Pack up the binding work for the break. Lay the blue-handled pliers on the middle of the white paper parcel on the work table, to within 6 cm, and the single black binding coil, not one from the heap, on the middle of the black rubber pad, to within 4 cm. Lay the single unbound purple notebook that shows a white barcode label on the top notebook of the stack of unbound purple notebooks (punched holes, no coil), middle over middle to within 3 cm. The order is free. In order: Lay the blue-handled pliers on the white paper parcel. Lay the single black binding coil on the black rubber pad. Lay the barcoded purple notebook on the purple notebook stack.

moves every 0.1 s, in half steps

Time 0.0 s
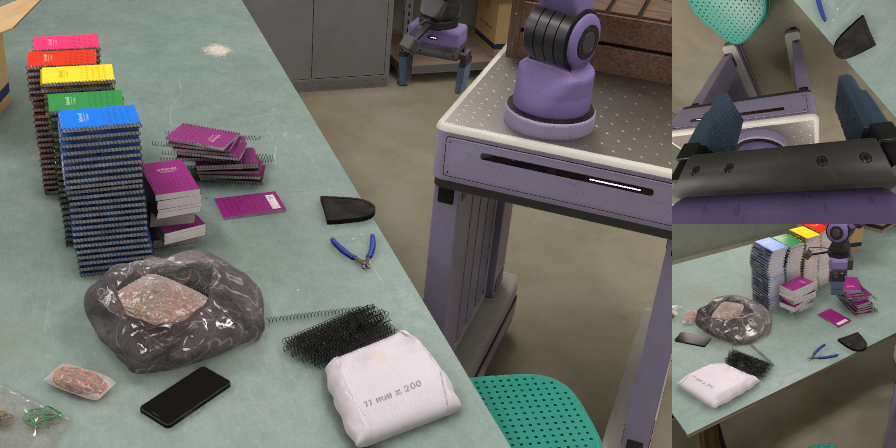C529 R545666691499600500408500538094e601548747

R501498503500500500460
R501504503500500500460
R497516503500500500460
R489534506500500500467
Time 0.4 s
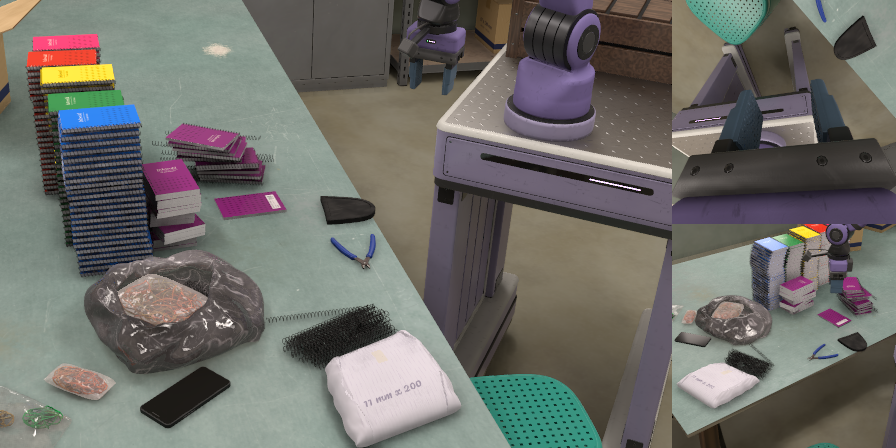C529 R544669691499600500408500538038e600548745

R481556509500498500500
R476576511500496500500
R473588512500492500500
R471592511500490500500
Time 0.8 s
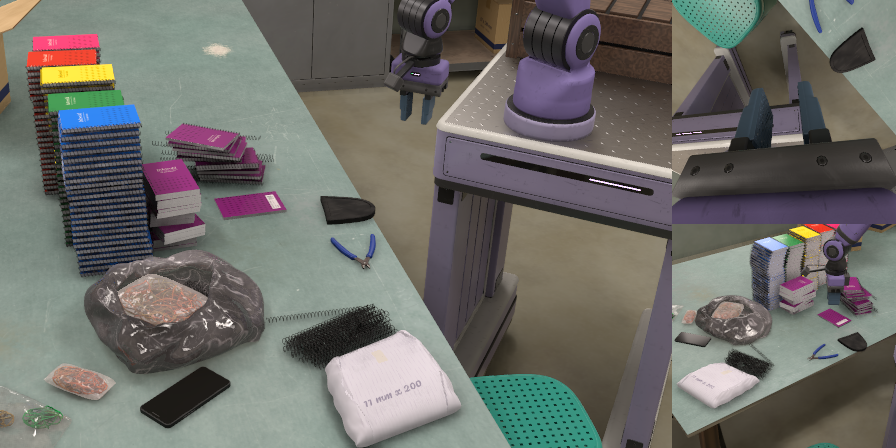C529 R538687693500600500406500534028e588553735

R471596511499490502500
R471594511499490502500
R470594513500490500500
R468594512500490500500
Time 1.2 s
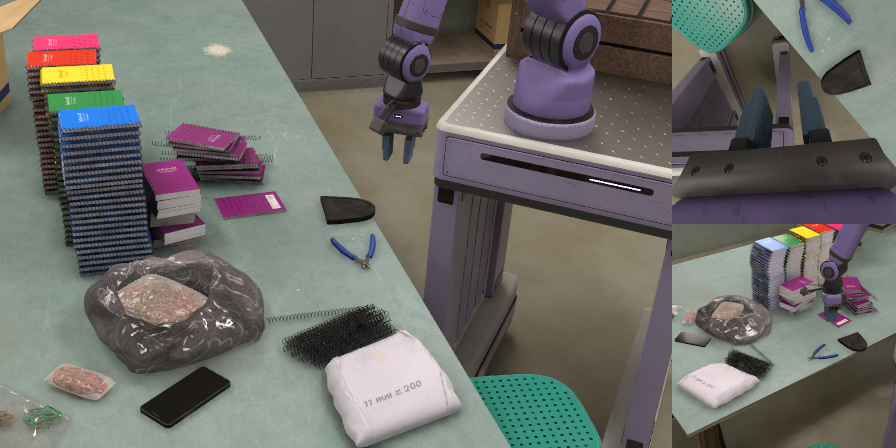C529 R531709696500600500404500527028e569563724

R470596513500490500500
R471596511500492500500
R474596510499492502500
R478598510499490502500
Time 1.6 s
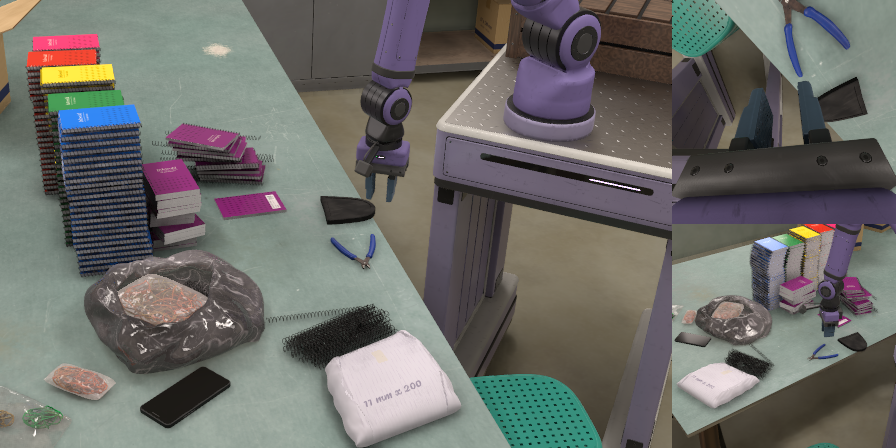C529 R524731698500600500402500520028e550578715

R483596508500492500500
R489592506500496500500
R494576504
R499556502
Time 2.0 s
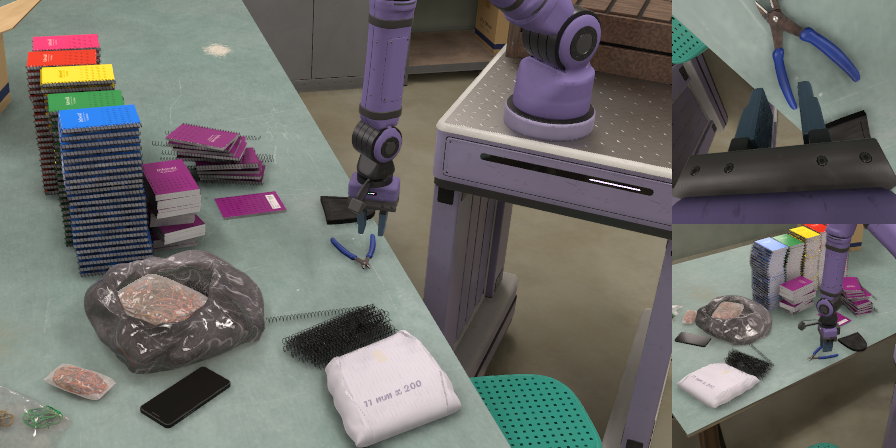C529 R522750699500600500402500517028e536596709

R500536500
R502514501500498500500
R502504501
hold
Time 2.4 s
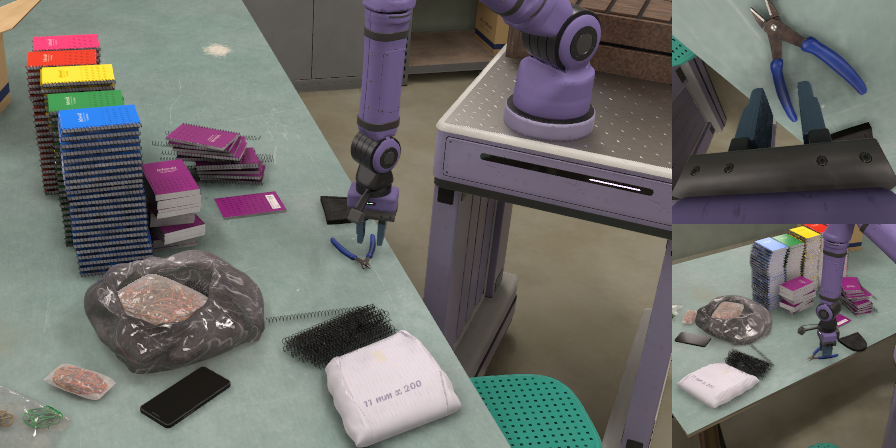C529 R522754699500600500401500516028e533601707

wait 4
R504494502
hold
hold
R502500501
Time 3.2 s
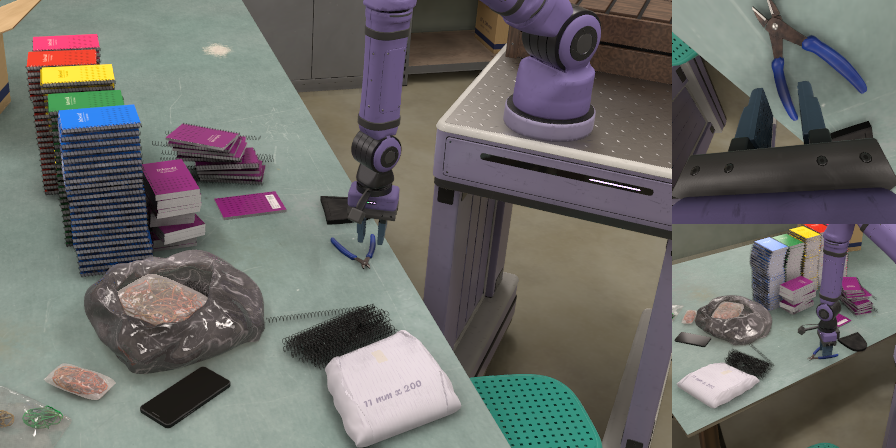C529 R522753699500600500401500516028e534600707

R504508495499502502500
R506516492499504502500
R505524493
R503526497
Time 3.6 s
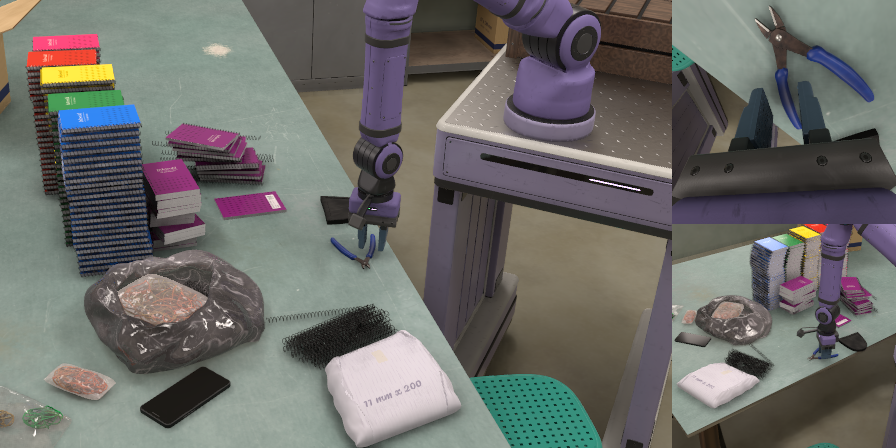C529 R523757697500600500402500518028e533604704

R501520498
R503512499
hold
R502498501
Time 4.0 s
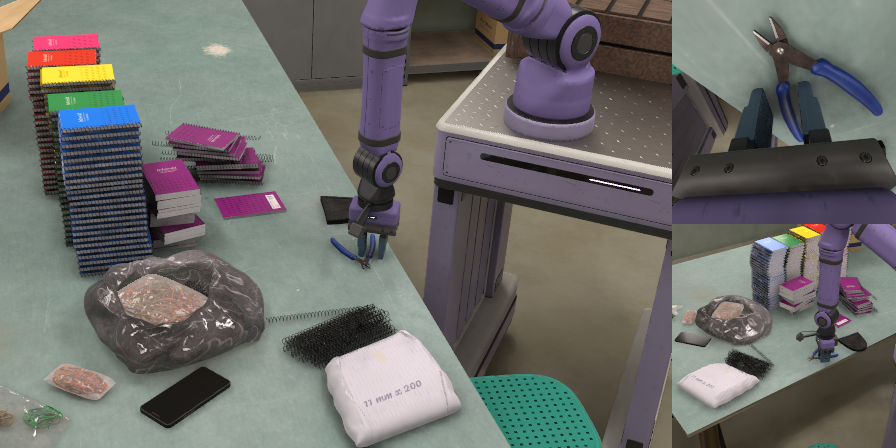C529 R523760697500600500402500518028e532607703

R501498503500500500481
hold
hold
hold
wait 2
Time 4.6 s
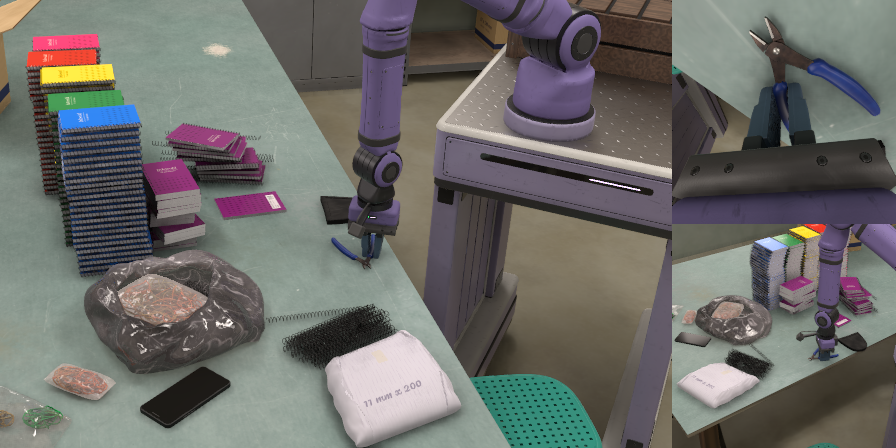C529 R523760697500600500402500518012e532607703

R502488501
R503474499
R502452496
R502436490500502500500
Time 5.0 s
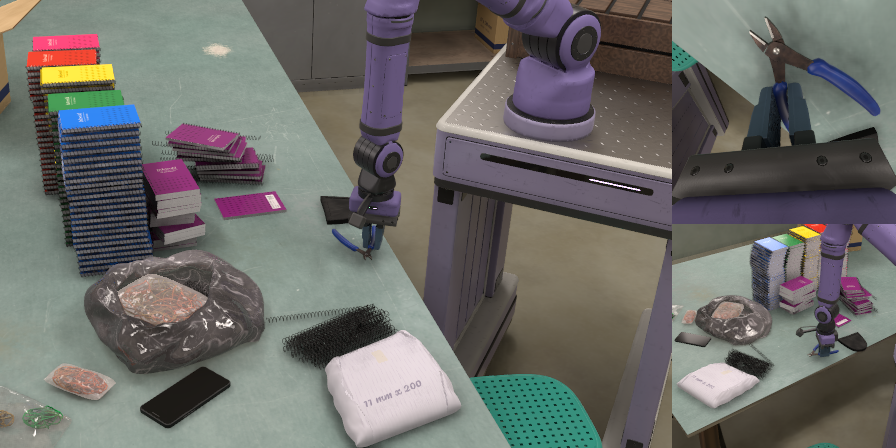C529 R523753696500600500402500518012e534602704

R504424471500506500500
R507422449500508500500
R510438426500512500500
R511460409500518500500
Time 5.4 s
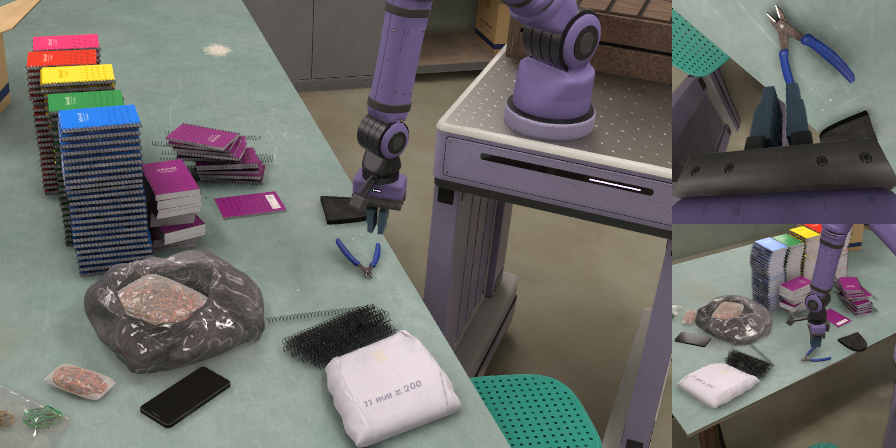C529 R524739683500600500404500526008e546590704

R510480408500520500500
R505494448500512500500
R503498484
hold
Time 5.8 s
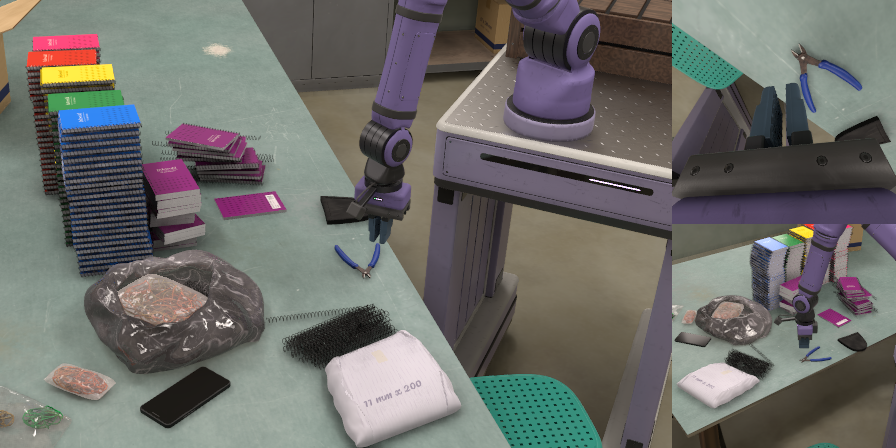C529 R525737673500600500406500533008e552590697

R502498501500500500500
R501500503500500500519
R500506509
R502514516500498500500
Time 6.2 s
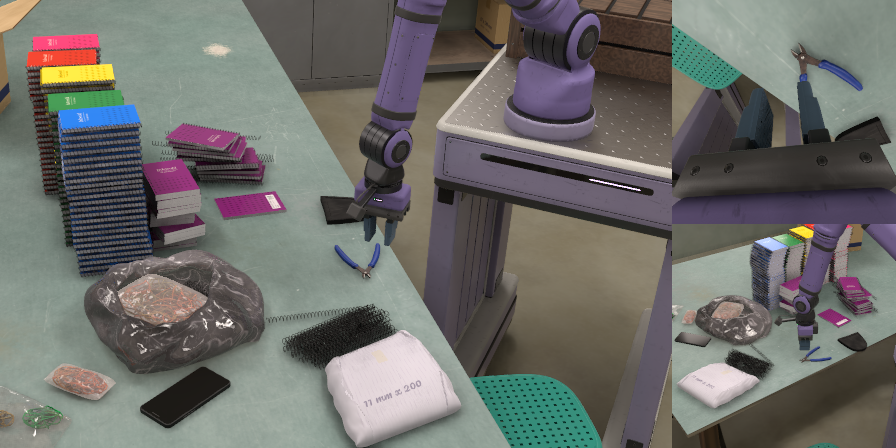C529 R525739674500600500406500533027e551590697

R500530530500494500500
R498544545500490500500
R499552552500488500500
R498550549499488502500
